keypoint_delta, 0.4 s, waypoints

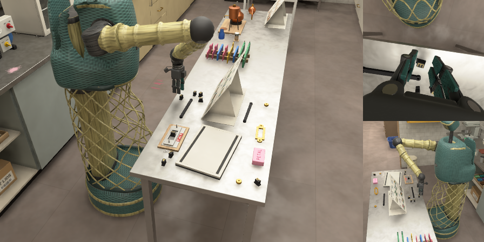R -28 1081 1784, 1 100 0, 43 -1 90, 38. Base. Camera 1149, 0 60 80, 100 1 0

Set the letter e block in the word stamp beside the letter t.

R500537496502500501503499500 B500500500
